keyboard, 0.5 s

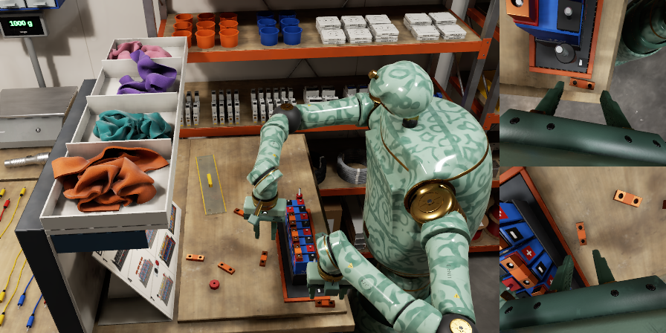R 28 977 957, 1 100 0, -99 1 13, 34. L 179 1005 771, 1 98 19, 100 -1 -4, 63. Base. Camera 1077, -1 61 79, 100 2 0

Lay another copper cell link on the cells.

R> a4 f23 s17 e3
